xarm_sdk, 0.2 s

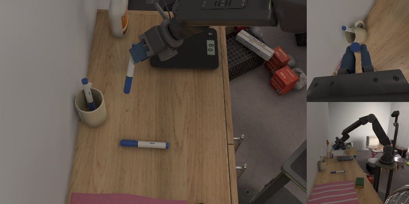R 522 172 213, 47 55 -69, 9 -80 -59, 15. Camera 97 518 931, 36 -34 -87, -68 -74 0
arm.set_servo_cartesian([521.8, 172.4, 212.7, -139.6, -25.3, -13.6])
arm.set_gripper_position(140)

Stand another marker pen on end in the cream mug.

arm.set_servo_cartesian([530.1, 217.4, 230.2, -151.3, -36.9, 7.3])
arm.set_gripper_position(4)
